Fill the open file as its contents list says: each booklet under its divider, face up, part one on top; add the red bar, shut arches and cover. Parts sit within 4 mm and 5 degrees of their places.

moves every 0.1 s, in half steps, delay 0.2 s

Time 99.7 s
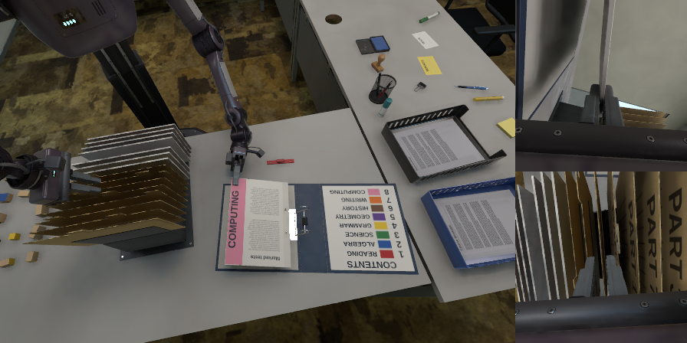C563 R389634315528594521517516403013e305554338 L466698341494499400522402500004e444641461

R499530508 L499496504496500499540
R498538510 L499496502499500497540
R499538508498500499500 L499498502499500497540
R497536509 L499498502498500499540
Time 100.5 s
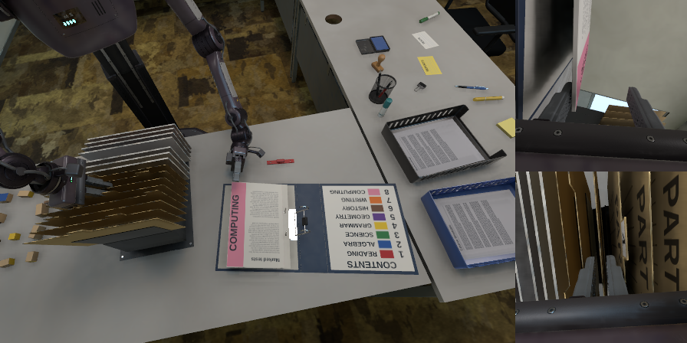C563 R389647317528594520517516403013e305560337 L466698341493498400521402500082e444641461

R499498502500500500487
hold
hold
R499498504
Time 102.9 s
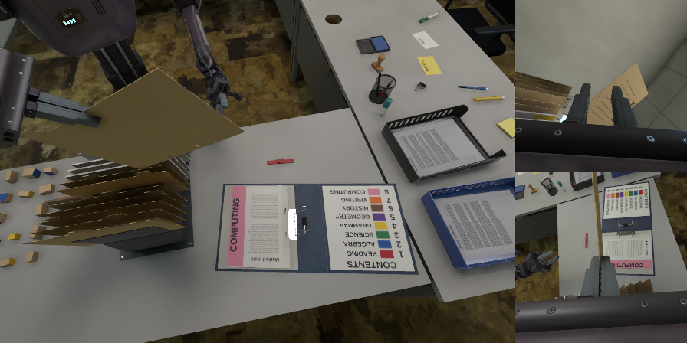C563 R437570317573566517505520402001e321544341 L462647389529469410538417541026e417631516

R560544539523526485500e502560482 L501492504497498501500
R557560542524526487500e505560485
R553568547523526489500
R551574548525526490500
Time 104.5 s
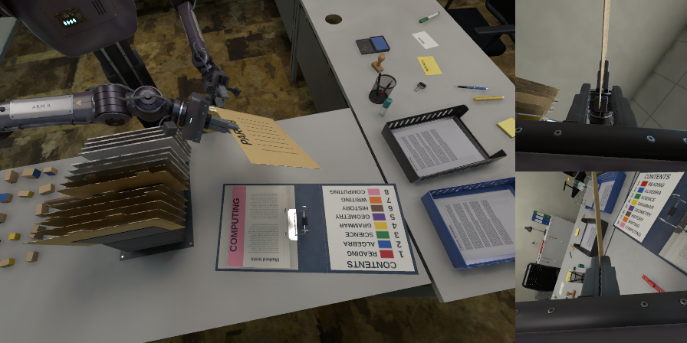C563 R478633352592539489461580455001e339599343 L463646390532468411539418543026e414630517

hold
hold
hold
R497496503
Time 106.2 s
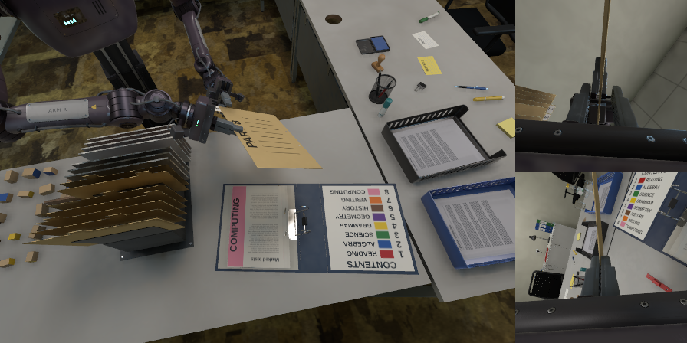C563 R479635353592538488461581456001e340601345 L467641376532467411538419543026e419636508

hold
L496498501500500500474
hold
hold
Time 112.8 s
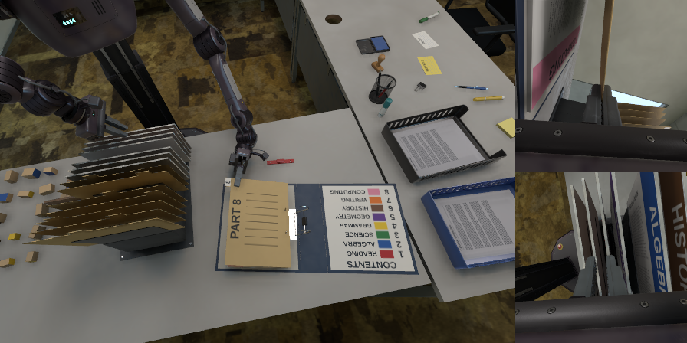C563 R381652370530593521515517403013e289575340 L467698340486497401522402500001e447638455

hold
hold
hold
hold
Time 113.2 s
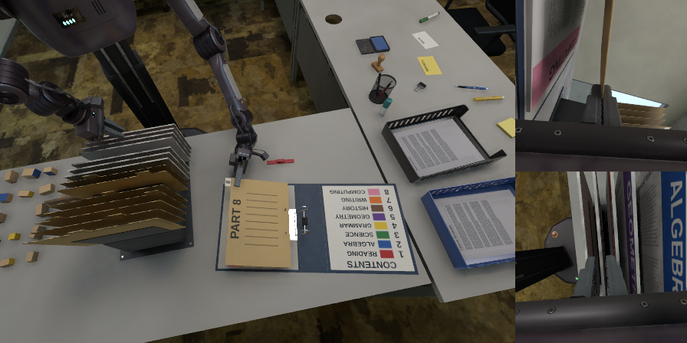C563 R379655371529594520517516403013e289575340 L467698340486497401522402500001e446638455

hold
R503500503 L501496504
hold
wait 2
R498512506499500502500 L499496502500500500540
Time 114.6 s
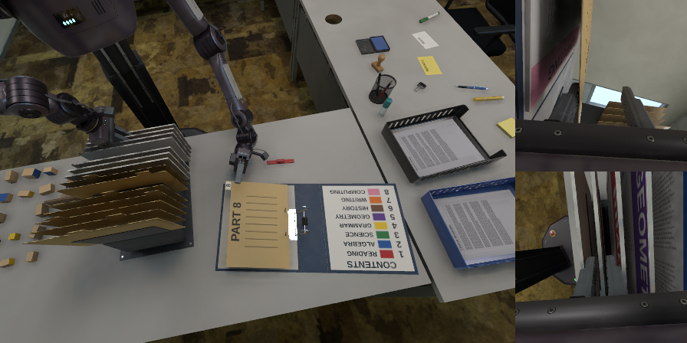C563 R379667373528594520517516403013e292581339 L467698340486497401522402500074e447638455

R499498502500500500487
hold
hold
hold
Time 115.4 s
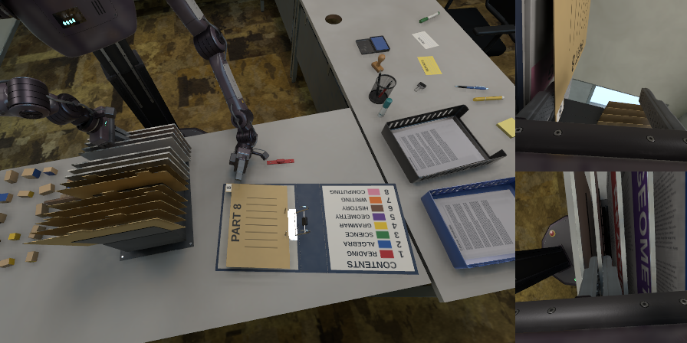C563 R380667373528594520517516403004e292581339 L467698340486497401522402500100e447638455

R503450497 L467498520500514500500
R510424495e504462495 L456498527500520500500
R517406493501500498500e506454494 L453498530500522500500
R529400491503500497500e511460493 L452496532500522500500
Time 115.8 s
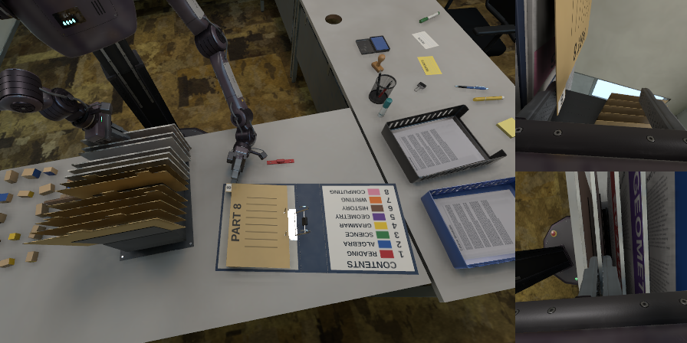C563 R381655372528594520517516403004e292577339 L460698344475497403522402497100e448638458

R538402490504500495500e517466493 L459492538498518499460
R544402490503502491500e518462498 L475476551497508503460
R548402492505504485500 L496458564496496505460
R551400495506504479500 L508436567490484509500
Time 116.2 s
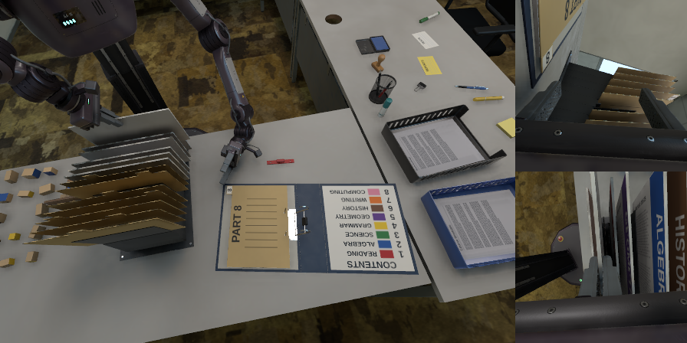C563 R390633369532592523517518403004e295568338 L453695353466496406523403496100e451638468

R549400494503506474500 L512420562487476512460
R548402490505510470500 L514418556486470514460
R550408486505512468500 L515418552484470515460
R555420484508514467500e487496506 L515418552484470515473
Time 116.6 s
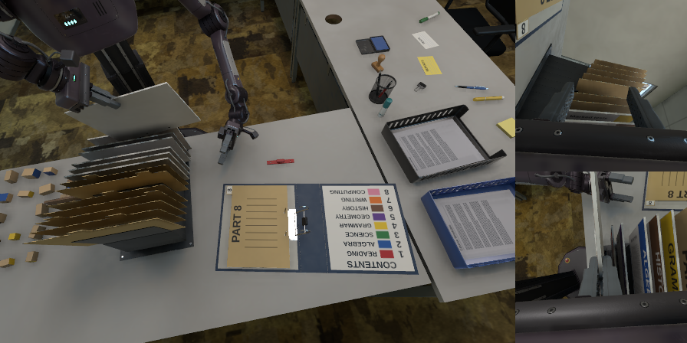C563 R401612368551582524515519403004e293564339 L456678367485486402531405509046e444637491

R562432482509518469500e496504499 L516418555484468515500
R568448478512522472500e513512494 L518420557484468515500e420492558
R575464476515522476500e525516490 L518422557486470516500
R580478473518524479500e536516488 L516424555486470516500
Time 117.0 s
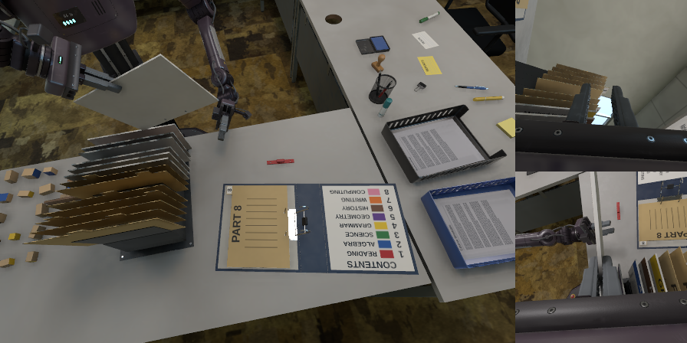C563 R415599363571567521505524403004e292565339 L459661378509475404537411527026e429635507

R585492471519526483500 L514428550486472514500
R590504469520526486500 L511444540488478510500
R589514471524526487500 L508460531492484505500
R589524472525528490500 L505480517495492502500
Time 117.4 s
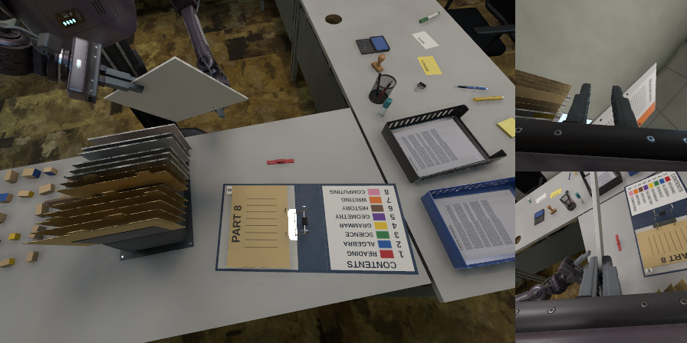C563 R435598356582555515491539408004e303569336 L462647388529468410539418541026e415632515

R585532476522528491500 L500494506497498501500
R584538479522526491500
R580544484524526492500e565536502
R574550489524526492500
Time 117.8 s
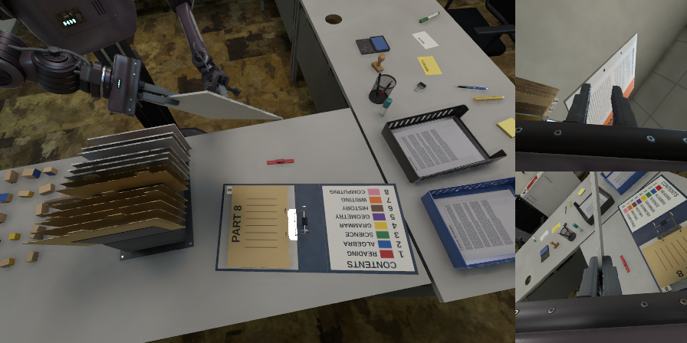C563 R452604351587549508477553419004e317577335 L463646389532468411539419543026e412631516

R569556493524526492500
R564564500524526492500
R559568507525524490500
R552574515525524490500e547564528
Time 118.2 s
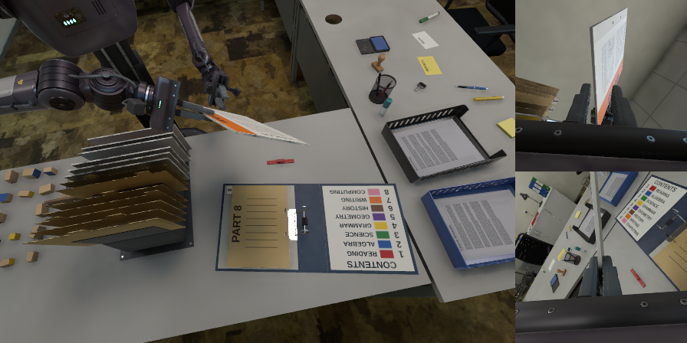C563 R468616349590543499466569436004e330587337 L463646390532468411539419543026e412631516

R542576519522524491500e543554528
R529562521515518493500e533546527
R515544518510512495500
R504522512506506496500
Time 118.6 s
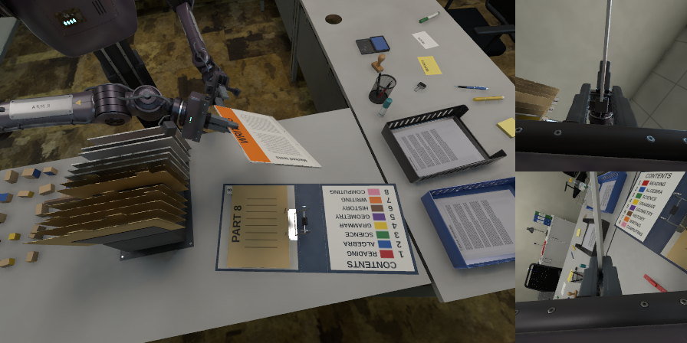C563 R479632352592538489461580455004e339599343 L463646390532468411539419543026e412631516

hold
hold
hold
hold
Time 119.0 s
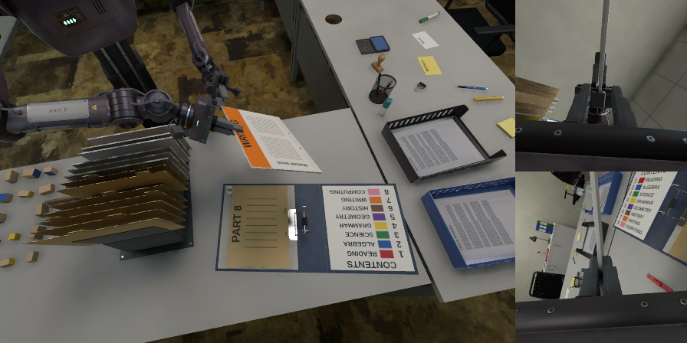C563 R479635353592538488461581457004e340602345 L463646389531468411539419543026e412631516

hold
L496498501
R495496502 L494498498
hold
R496496501
hold
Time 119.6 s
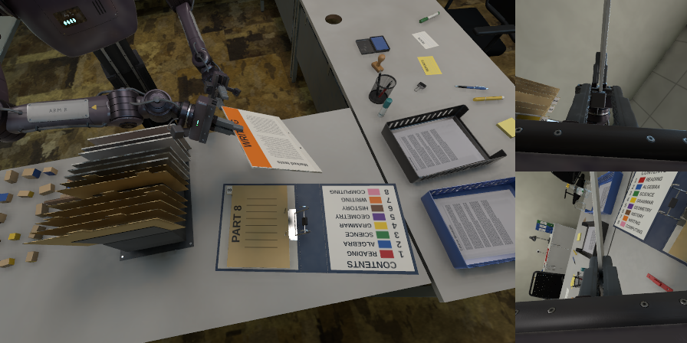C563 R479634353592538488461581457004e340602345 L462646389531467411539419543026e412631516

hold
L503492486
L509486469
L513480458
L514480454
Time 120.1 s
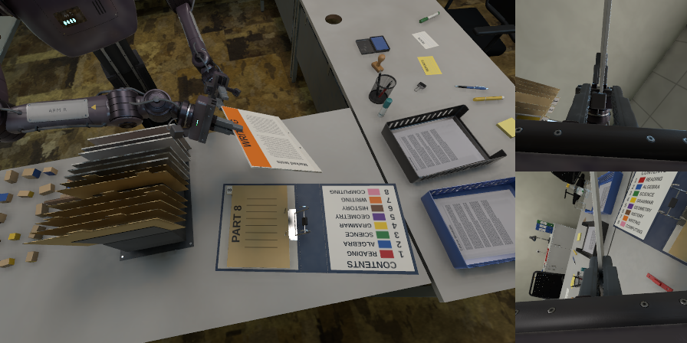C563 R479634353592538488461581457004e340602345 L464644386531467411539419543026e413633514

L512484460
L507486469
L502492482
hold
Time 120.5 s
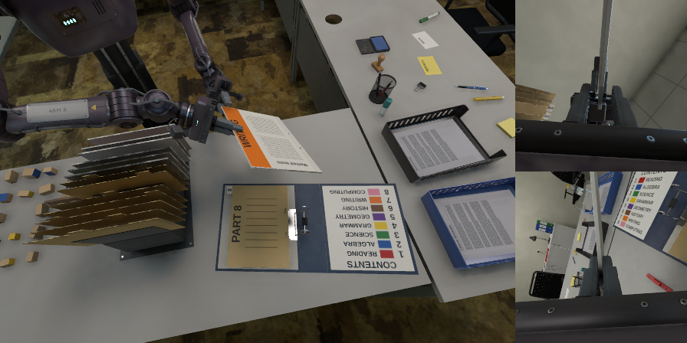C563 R479634353592538488461581457004e340602345 L467642378531467411539419543026e417637507

L497498501
L497496503500500500474
hold
hold
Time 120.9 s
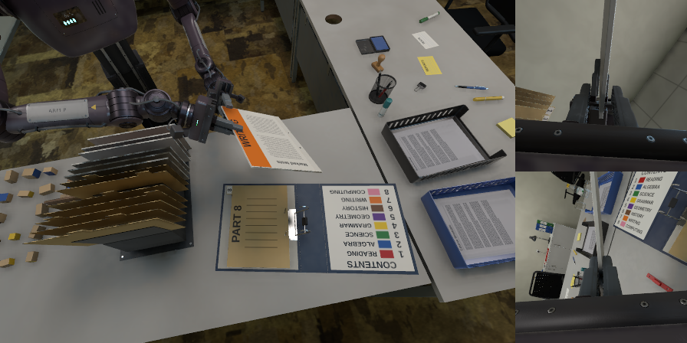C563 R479634353592538488461581457004e340602345 L467641376531467411539419543026e417637507

hold
hold
hold
R496498501500500500518
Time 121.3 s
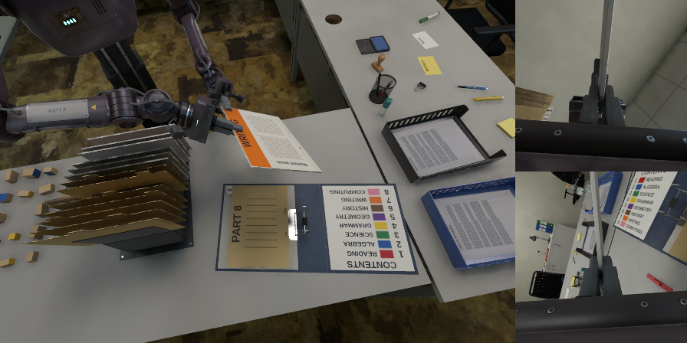C563 R479634353592538488461581457004e340602345 L467641376531468411539419543004e417637507

hold
hold
hold
hold
hold
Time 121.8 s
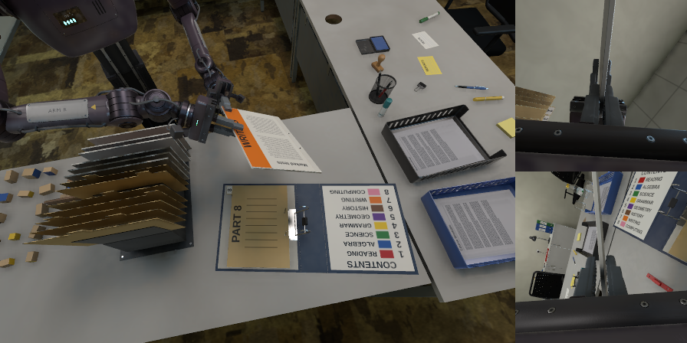C563 R479634353592538488461581457022e340602345 L467641376532469411540419543004e417637507

R496498501 L498496499
R487492500 L502500501
R477486498 L509504503
R464480493 L515506505
R460478494 L516512502501500498500
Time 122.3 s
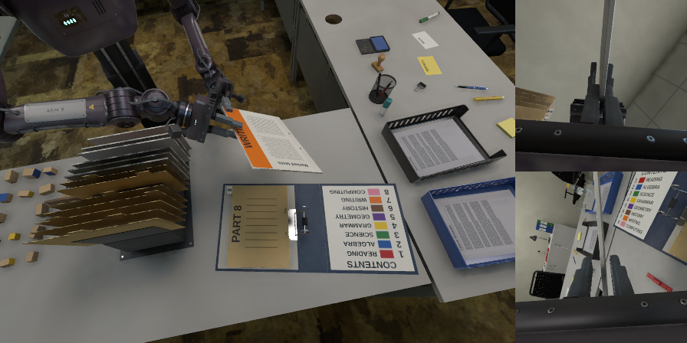C563 R476632353592538488461581457022e338602344 L469642376532468411540419543004e417637507

R465480496 L506528483506506494500
R477486498e484490492 L493544461511512487500
R490494498 L484560443514518484500
L479572433519520481500
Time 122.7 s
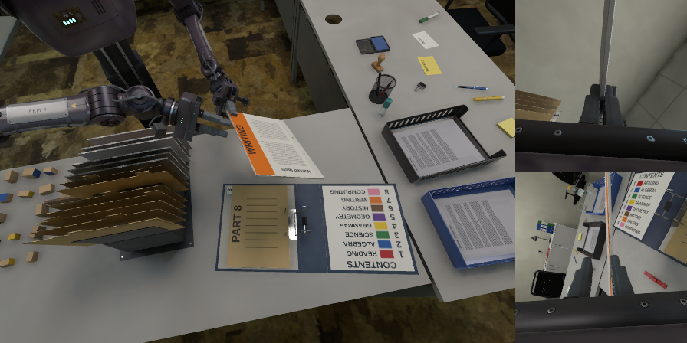C563 R470629351592538488461581457022e331600342 L470648372526472408538415537004e423638504

L480576431522520480500
L478576432522522480500
L475576434519520481500
L474578435519518483500
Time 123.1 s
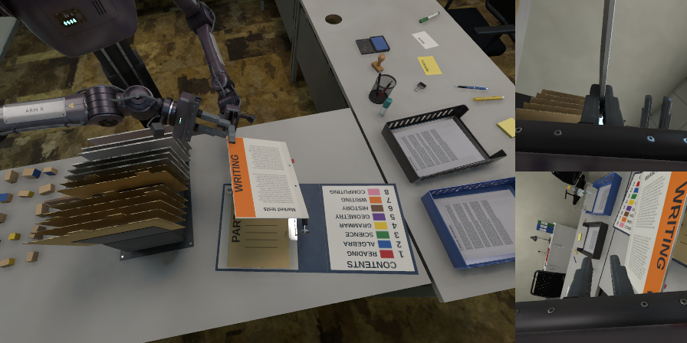C563 R470629351592538488461581457022e331600341 L466668355505487401530406514004e436640492

L470578442516514486500
R496498501 L469572451510510489500
L471556464505506493500
L478536477
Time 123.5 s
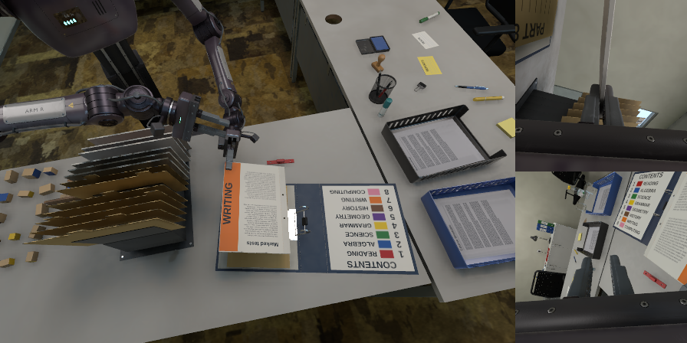C563 R470629351592538488461581457022e331600341 L460685343494498400523403501004e442641476

L486518491
hold
hold
hold
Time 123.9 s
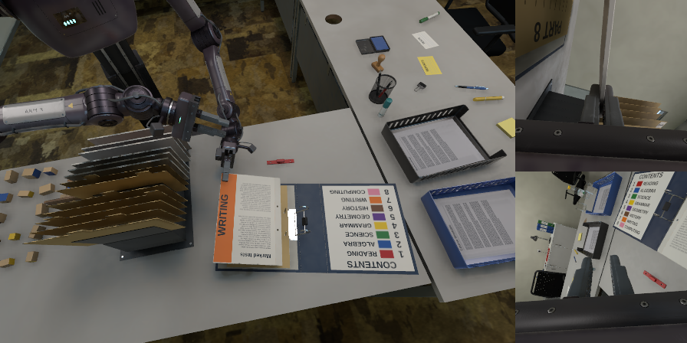C563 R470629351592538488461581457022e331600341 L458689341494498400522402500004e441642471

hold
hold
hold
R496498501
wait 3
R494498487496492501491 L510498502
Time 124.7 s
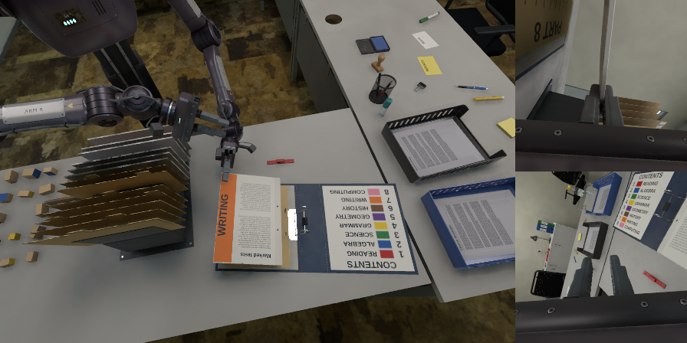C563 R470629351592538488461581457022e331600341 L458689341494498400522402500004e441642471

R489496471491484501500 L523498502
R484492456486478503500 L528498499499502497500
R477490451483472507500 L526500499
R470488449481468510500 L519502500
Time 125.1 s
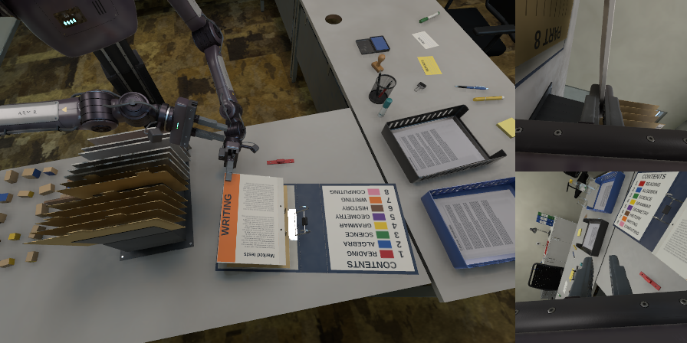C563 R468628344592539497466577446013e328597340 L463689340493499400522402500004e443641469

R464490453481468512500e490450486 L510508502
R458490457480470514500e494448487 L504508501
R454490462480472514500e495452490 L499510502
R448488462479474516500e495452492 L497514503
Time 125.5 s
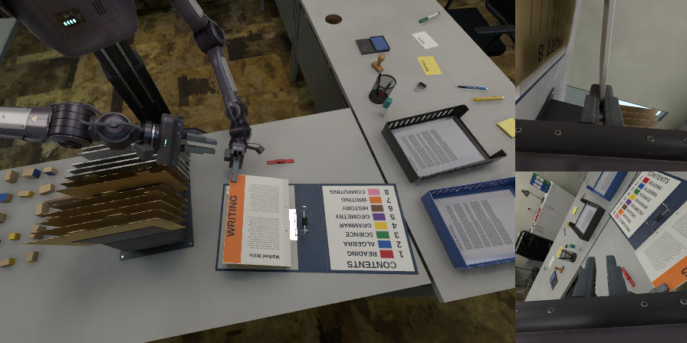C563 R461627335588547510473566430013e325587336 L466691340493499400522402500004e444641466

R443488464479474518500e494448494 L497518501
R436488464480474520500e498446495 L497522501
R433488463480474520500e496446499 L497522501e494500468
R428486463480474520500 L497510501
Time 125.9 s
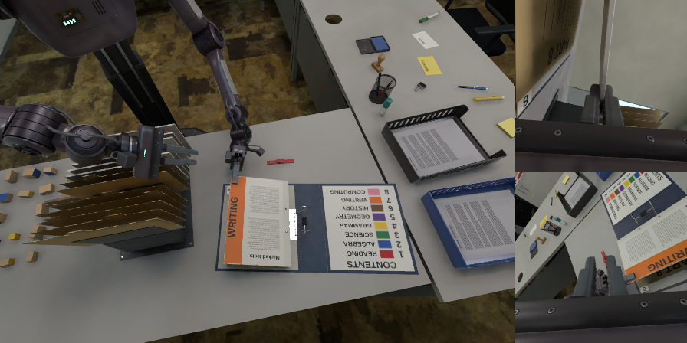C563 R448624325576562520482549415013e322575335 L466697340493499400522402500004e444640462

R421486461479474522500
R415480459481474523500 L499496504
R409482457483476524500
R404482453483476524500e507440511
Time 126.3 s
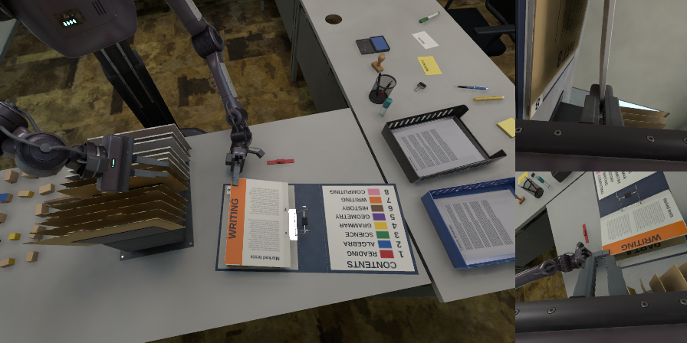C563 R433622317563574523492535407013e320563335 L466698340493499400522402500004e443641461

R401486450483474524500e512440513
R399490449483474524500e518446515
R399498449485474524500e526454516
R402514454487476523500
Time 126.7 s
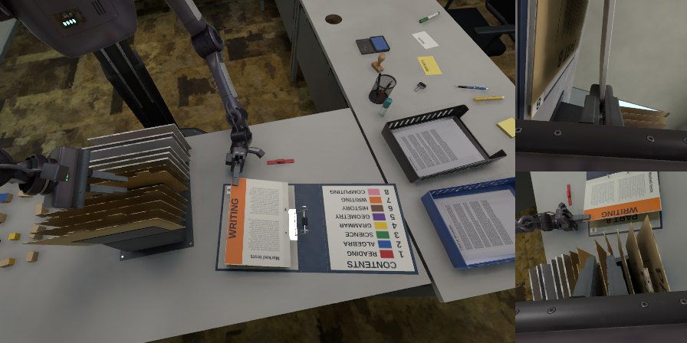C563 R411619305545587523505523403013e319551338 L466698340493499400522402500004e443641461

R412530462489480519500
R440542478493488514500
R468542495495494507500
R488528504
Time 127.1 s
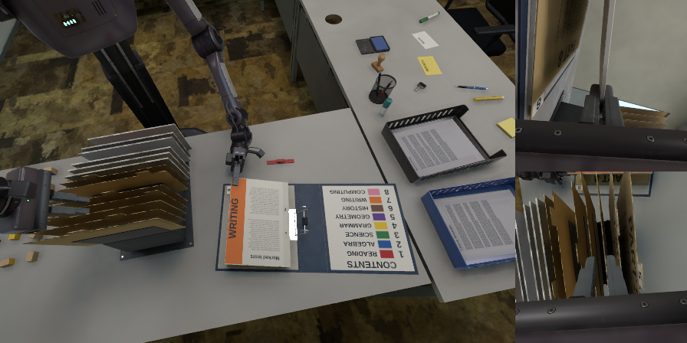C563 R394624296530593521516517403013e321547339 L466698340493499400522402499004e443641461

hold
hold
hold
R499500504
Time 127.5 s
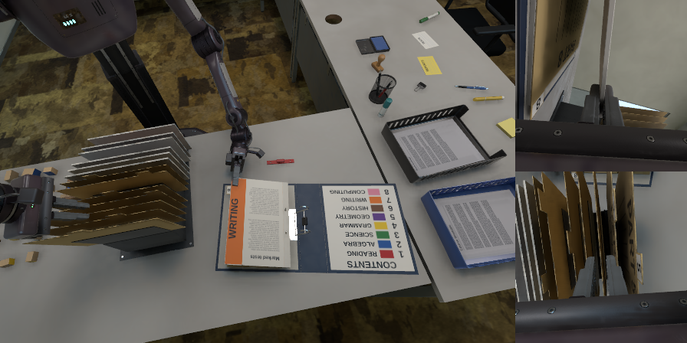C563 R392628296528594520517516403013e320548339 L466698340493499400522402500004e443641461

hold
R501500504 L499494502
R500500506
hold
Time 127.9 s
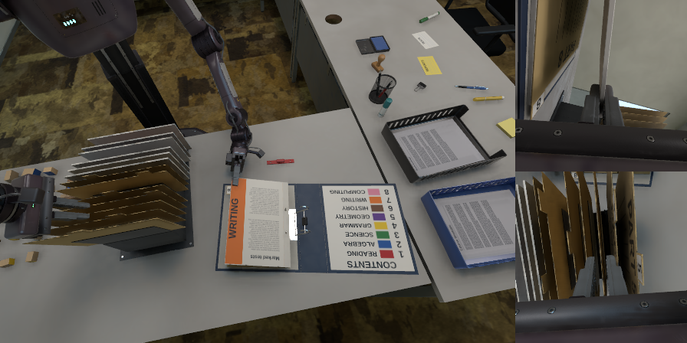C563 R393628296528594520517516403013e320549339 L466698340493499400522402499004e443641461

hold
hold
R498514506 L499496502498500499540
R497528508499500502500 L499496502498500499540
R497536509 L499496502498500499540
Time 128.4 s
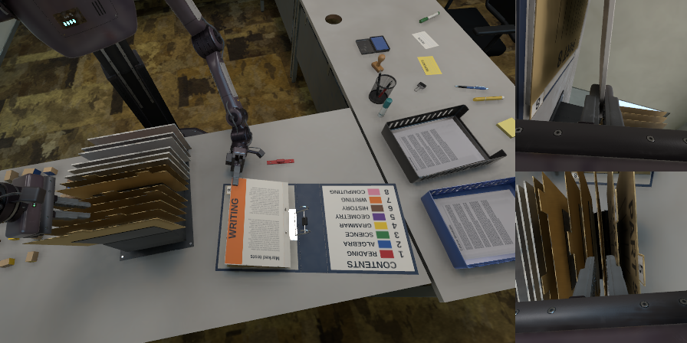C563 R393628297528594520517516403013e320549339 L466698340493499400522402499004e443641461

R498536510 L499496502498500499540
R497536509 L499494504496500499540
R497530508 L499496504498500499540
R497518508 L497498503500500500540
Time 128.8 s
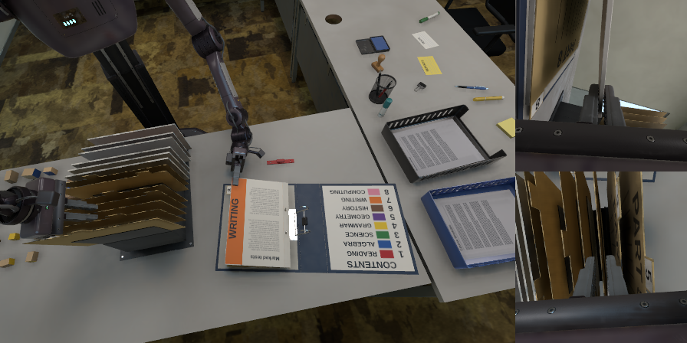C563 R392638298528594520517516403013e319553337 L466697340493498400522402500028e443641461

L499498502500500500540
L499498502498500499540
R499498502500500500487
hold
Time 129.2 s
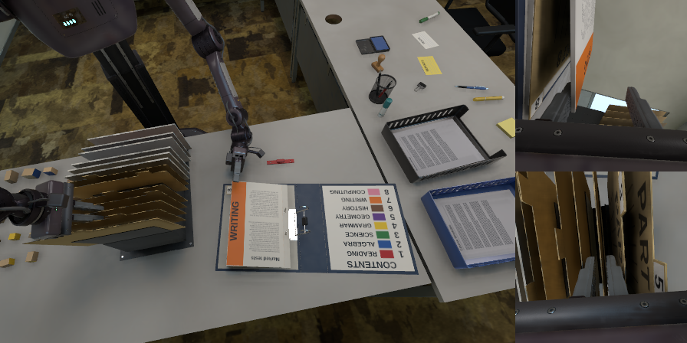C563 R392640299528594520517516403013e318555337 L466698340493498400521402500086e443641460

hold
hold
hold
hold
